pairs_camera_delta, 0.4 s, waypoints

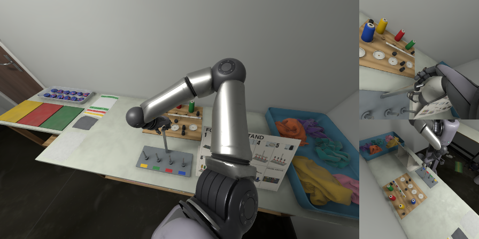R -79 50 579, 0 66 75, 70 -54 47, 29, tips 13 19 104, 20 60 106, 5 60 105, -8 34 55. Base. Head -45 49. Camera 716, 0 -66 -75

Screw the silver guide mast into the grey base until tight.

position x=+0 y=-1 z=-4 rotation rx=-0.4 ry=-39.2 rz=-44.6 grip=-1 thumb thumb_x=+0 thumb_y=+0 thumb_z=+0 index index_x=+0 index_y=+0 index_z=+0 middle middle_x=+0 middle_y=+0 middle_z=+0 ring ring_x=+0 ring_y=+0 ring_z=+0 | base forward=+0 left=+0 turn_left=+0.0
